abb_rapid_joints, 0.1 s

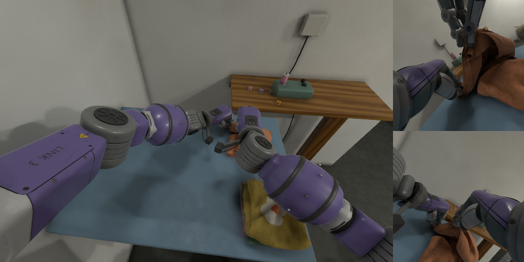R joints 54 28 -55 105 -22 -65 69, 592 -82 116, 57 -2 -82, 82 -4 57, 0, tips 15 38 125, 21 51 126, 3 50 127, -13 47 122. L joints 90 8 -112 41 59 15 30, 675 -55 25, 37 -37 -85, -60 60 -53, 0, tips 14 -40 124, 22 -48 125, 3 -48 126, -13 -47 122. Torso joints 459. Base. Head 8 48. Camera 152 10 544, 66 9 -74, 14 -99 0
T_ROB_R: MoveAbsJ [54.2,27.9,-55.1,105.0,-22.4,-64.6,69.3], vmax, fine, tool0;
T_ROB_R: g_MoveTo 0.0;
T_ROB_R: Set_thumb [15.3,38.2,124.9];
T_ROB_R: Set_index [21.2,50.6,125.8];
T_ROB_R: Set_middle [3.1,49.7,126.6];
T_ROB_R: Set_ring [-12.7,47.0,122.0];
T_ROB_L: MoveAbsJ [89.6,8.2,-111.9,40.9,59.3,14.6,29.8], vmax, fine, tool0;
T_ROB_L: g_MoveTo 0.0;
T_ROB_L: Set_thumb [13.7,-39.8,124.0];
T_ROB_L: Set_index [21.7,-48.4,125.0];
T_ROB_L: Set_middle [3.2,-47.7,125.7];
T_ROB_L: Set_ring [-12.6,-47.1,121.8];
Set_torso [459.1];
Set_base [0.0,0.0,0.0];
Set_head [8.0,47.9];

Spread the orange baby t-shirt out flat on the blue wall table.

T_ROB_R: Set_thumb [22.1,83.6,98.0];
T_ROB_R: Set_index [18.0,22.9,110.5];
T_ROB_R: Set_middle [5.7,34.0,117.5];
T_ROB_R: Set_ring [-12.7,47.7,122.0];
T_ROB_L: MoveAbsJ [86.9,14.3,-99.0,50.9,61.0,6.4,17.0], vmax, fine, tool0;
T_ROB_L: Set_thumb [21.6,-81.4,98.2];
T_ROB_L: Set_index [17.3,-21.8,110.5];
T_ROB_L: Set_middle [5.7,-33.9,117.4];
T_ROB_L: Set_ring [-12.6,-47.0,121.8];
Set_base [-0.1,0.0,0.0];
